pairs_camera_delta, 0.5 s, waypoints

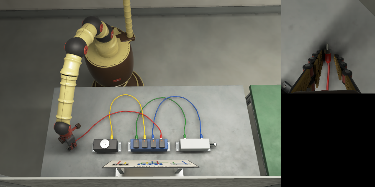R -430 312 1542, -8 49 87, -71 -64 30, 31. Base. Camera 1546, -2 -42 -91

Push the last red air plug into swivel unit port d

position x=+0 y=+1 z=+0 grip=-31 | base forward=+0 left=+0 turn_left=+0.0
